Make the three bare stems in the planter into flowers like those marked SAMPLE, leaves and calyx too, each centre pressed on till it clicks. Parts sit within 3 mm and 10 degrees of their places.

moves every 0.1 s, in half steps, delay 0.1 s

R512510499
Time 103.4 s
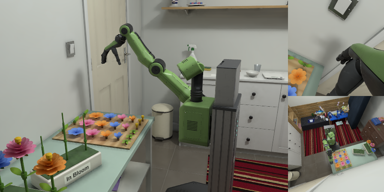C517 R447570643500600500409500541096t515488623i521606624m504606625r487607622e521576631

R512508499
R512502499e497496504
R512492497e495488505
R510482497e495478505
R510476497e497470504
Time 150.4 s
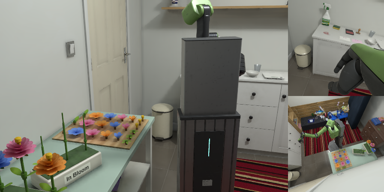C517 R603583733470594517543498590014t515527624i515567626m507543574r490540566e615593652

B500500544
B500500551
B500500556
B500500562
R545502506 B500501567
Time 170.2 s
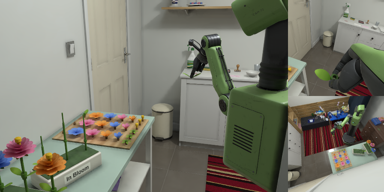C517 R554574570464593509525500597005t515532624i516559626m507544567r490541559e587590504

B501498589
R502508498 B501498587
B501498586
B501498583
B501498580
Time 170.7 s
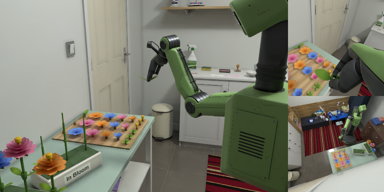C517 R499574552463593498494500600005t515532624i516559626m507544567r490541559e551590499

B501498575
B501498569
B501498564
R502510502 B502498558
B502498550
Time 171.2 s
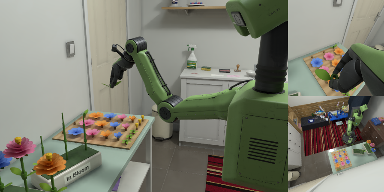C517 R457574522465593487466500594005t515532624i516559626m507544567r490541559e520590485

B502498544
B501498536
R502508500 B501498528
R502508500 B501497518
R502508502 B501497509
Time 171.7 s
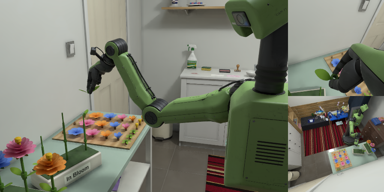C517 R442574505467593483455500589005t515532624i516559626m507544567r490541559e510590477

hold
hold
R500502500 B500500500
R498504496500498500500
R491510491502494500500
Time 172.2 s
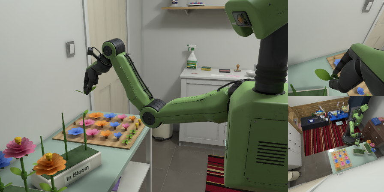C517 R440573503467593483453500589005t515532624i516559626m507544567r490541559e509590476

R477518481502490500500
R462520470502486500500
R448522456502482500500
R441524447502478500500
R440526439500478500500
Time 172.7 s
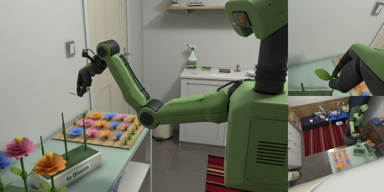C517 R431575496470593480443499582005t515532624i516559626m507544567r490541559e505588470

R444526440500480500500
R460532453500486502500
R474540469500492502500
R488542485500496500500
R495534495
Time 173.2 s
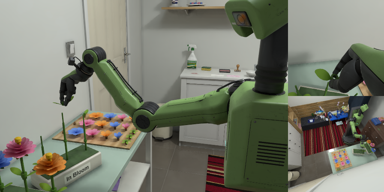C517 R421580485472593477433499574005t515532624i516559626m507544567r490541559e502589464

R500524498
hold
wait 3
R500510498
R496514499
R494516497
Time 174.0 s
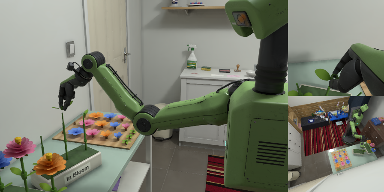C517 R420584484473593477432499574005t515532624i516559626m507544567r490541559e502591463

hold
R498512498
R500510498500500500500
hold
hold
R498514500
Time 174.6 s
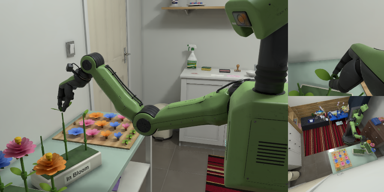C517 R420585484473593476432499574005t515532624i516559626m507544567r490541559e502591462

R498518500500502502500
R498520500
R500518500
R500518500
R500518500
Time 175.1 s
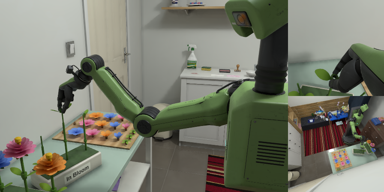C517 R419586484472593476433499574005t515532624i516559626m507544567r490541559e503592462

R498516500
R500514500500500500500
R500520500
R500528500
R500536500
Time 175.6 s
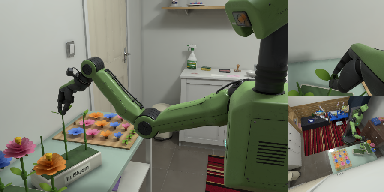C517 R419589484472593476433498574005t515532624i516559626m507544567r490541559e504594462

R500538500
R500536500
R500530500
R500522500
hold
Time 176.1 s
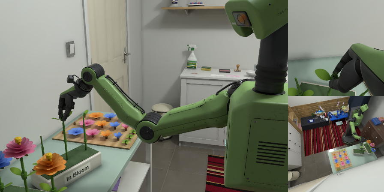C517 R419595484472593476433498574005t515532624i516559626m507544567r490541559e505598462

hold
R502512498
R502514498500500498500
R500516500
R500518500
R500524500502498500500
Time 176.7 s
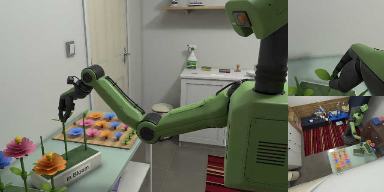C517 R419596484473593476433499574005t515532624i516559626m507544567r490541559e505598462

R500530500
R500538500500500500500
R500546500
R500554500
R500562500
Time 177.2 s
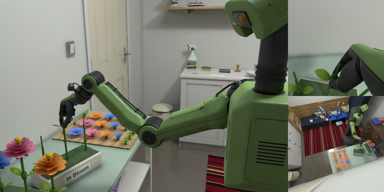C517 R419604484473593477433499574004t515532624i516559626m507544567r490541559e508603461

R500564500
R500562498
R500552498
R500538500t500505499i500496499
R502526500t500501500i500499500
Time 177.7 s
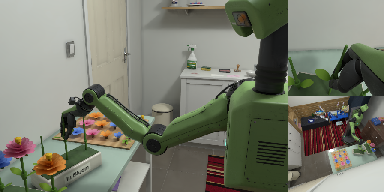C517 R419616484473593477433499574005t515532624i516559626m507544567r490541559e511609460

Rt500499500i500501500
Rt500498500i500502500
Rt500496500i500503500
Rt500495500i500504500
Ri499506500m500500502r500499503
Rt500498500r500499505
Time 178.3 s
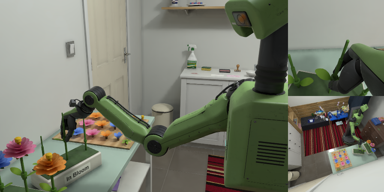C517 R419616484473593477433499574011t515527624i516563626m507544567r490541559e511610460

Rm500500502r500499505
Rm500500502
R500508500m500500502r500500502
R500498500m500500502
R500488500m499500502
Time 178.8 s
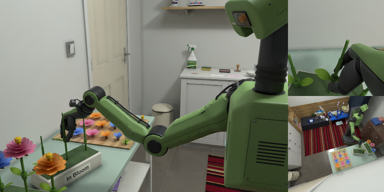C517 R419616484473593477433499574015t515526624i515567626m507544570r490540565e511610460

R500480500m499500502
R500474500m500500502
R500462500m500500502
R500448500m500500502
R500438500
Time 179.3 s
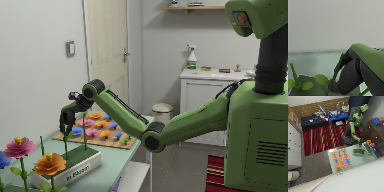C517 R419608484473593477433499574015t515526624i515568626m506543573r490540566e509606461

R500430500
R500426500
R500426498500498500500
R506430497
R515438494
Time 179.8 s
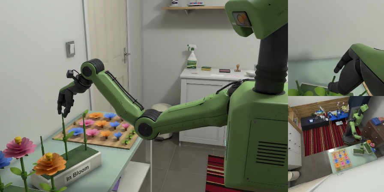C517 R419586484473593476432499573015t515526624i515568626m506543574r490540566e502591462

R525458493
R531480490
R527496493
R519502494
R510506497
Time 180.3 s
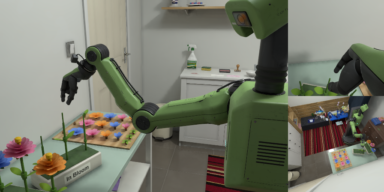C517 R426576482473593477432498574015t515526624i515568626m506543574r490540566e502589463

hold
hold
R500510498500500500500
B500500496
B500500489
B500500480
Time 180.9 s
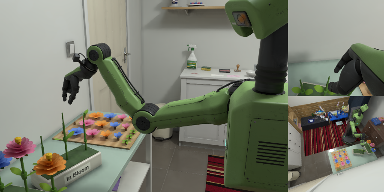C517 R427576482473593477433499574015t515526624i515568626m506543574r490540566e503589464

B500500472
R502510504 B500500464
B500500457
B500500450
B500500444
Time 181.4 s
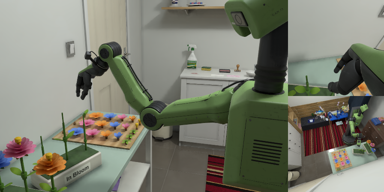C517 R437576498470593480441498580015t515526624i515568626m506543574r490540566e510589471

B500500437
R502508502 B500500431
B500500426
B500500423
R502510500 B500500418
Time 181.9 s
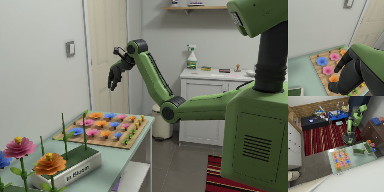C517 R470576532466593488463498593015t515526624i515568626m506543574r490540566e536589489

B500500415
R504510500500502500500 B500500413
B500500412
B499500411
R502508500500500500500 B499500411
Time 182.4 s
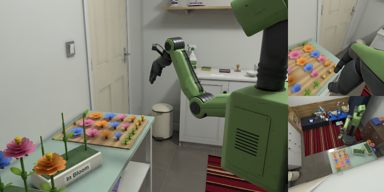C517 R513576557464593498490499599015t515526624i515568626m506543574r490540566e562590497

R502508500 B500500412
B500500414
B500500415
B500500419
B500500424
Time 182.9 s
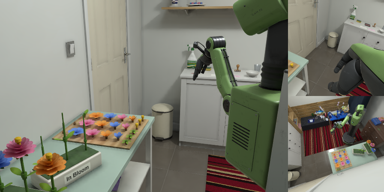C517 R568576571465593509521499598015t515526624i515568626m506543574r490540566e597589499

R500510500 B500500429
B499500435
B499500440
B499500447
B499500452
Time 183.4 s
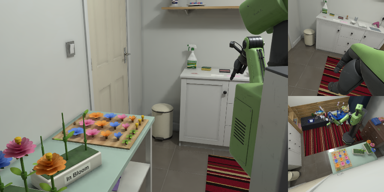C517 R617576569469593518546499589015t515526624i515568626m506543574r490540566e627589491

R498510500 B500500459
B501500467
R498510500 B501500475
B500500483
R496510500 B500500491
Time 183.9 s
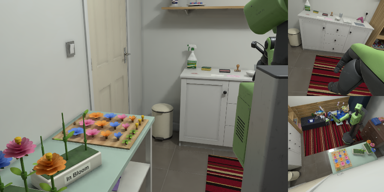C517 R638576563471593521557499582015t515526624i515568626m506543574r490540566e638589485

B502500497
B506500500
B512500501
B518500501
B524500501
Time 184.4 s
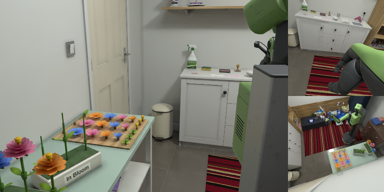C517 R640576564471593522557499582015t515526624i515568626m506543574r490540566e638589487

B529500501
B535500501
B540500500
B545500500
B550500500
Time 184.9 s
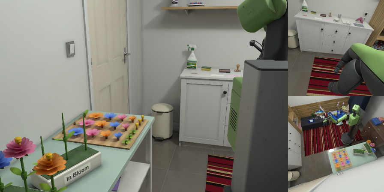C517 R641576580471593522557499582015t515526624i515568626m506543574r490540566e639589503

B554500500
B558500500
R500510502500500500500 B562500500
B566500500
B569500500
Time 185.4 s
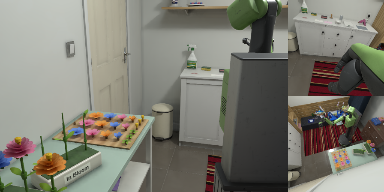C517 R642576612471593522557499582015t515526624i515568626m506543574r490540566e640589538

B571500500
B574500500
B576500500
B577500500
B578500500
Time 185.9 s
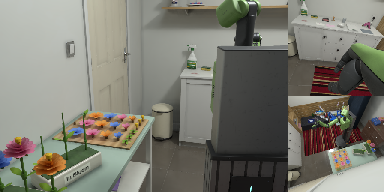C517 R643577650471593521557499582015t515526624i515568626m506543574r490540566e642590575

B579500500
B579500500
B579500500
B579500500
B577500499
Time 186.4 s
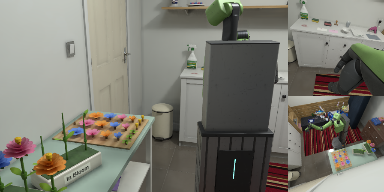C517 R642577691472594521558499582015t515526624i515568626m506543574r490540566e644590616

B575500500
B572500501
B571500501
B569500499
B566500499
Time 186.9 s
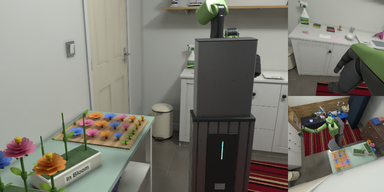C517 R641576728472594522558498581015t515526624i515568626m506543574r490540566e645589653

B562500500
B557500500
B553500500
B549500499
B543500499
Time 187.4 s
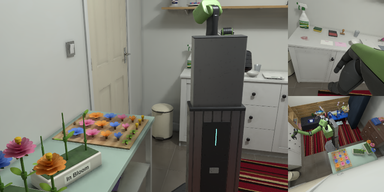C517 R642577759472594522558498581015t515526624i515568626m506543574r490540566e646589682

B539500500
B533500500
B528500500
B522500500
B517500500
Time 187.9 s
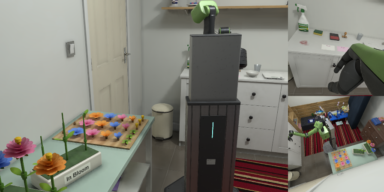C517 R643577776472594522558498581015t515526624i515568626m506543574r490540566e647589698

B510500500
hold
B501500503
B500500509
B500500516
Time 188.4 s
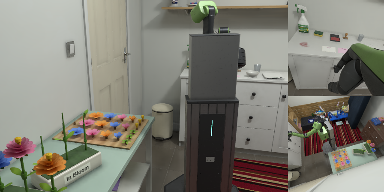C517 R643576780472594522558498582015t515526624i515568626m506543574r490540566e646589701

B500500524
R543506493 B500500531
B500500538
B500500543
B500500550
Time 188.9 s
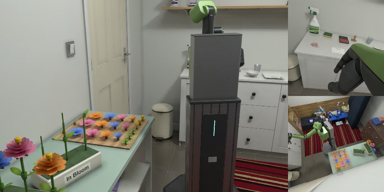C517 R627576784470594519551498586015t515526624i515568626m506543574r490540566e638590705

B500500556
R546504498500496502500 B500500561
B500500566
B500500571
B500500575
